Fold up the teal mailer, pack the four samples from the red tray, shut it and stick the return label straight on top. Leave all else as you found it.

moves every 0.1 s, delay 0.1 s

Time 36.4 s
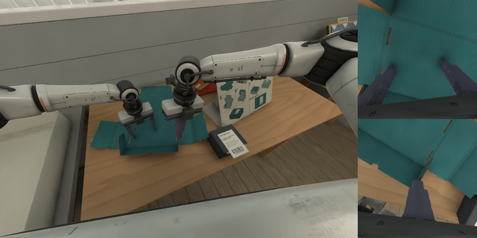C552 R496601311490598485591515539000e576523309 L452629331499600501587500549098e399536285 E492552

R499495529504512502500e506492498
R500499537505516502500
R499501541505518502500
R498502543506518502500
R497503547506517502500
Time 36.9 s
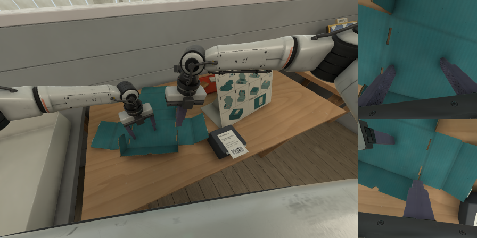C552 R496600328484599497597516516000e578522309 L452630331499600501587500549098e399536285 E492552

R496505552506516501500
R494507556506516501500
R493508558506515501500
R494509559506515501500
R494509558506514501500
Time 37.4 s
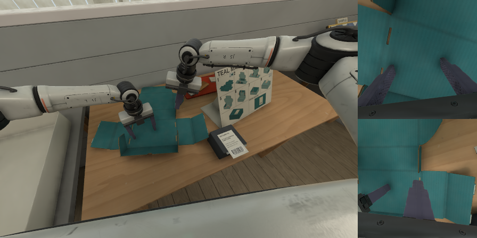C552 R494603359483598514597519486000e567526311 L452630331499600501587500549098e399536285 E492552

R494508550506512500500
R495506538505510500500
R497504522
R498503509
hold
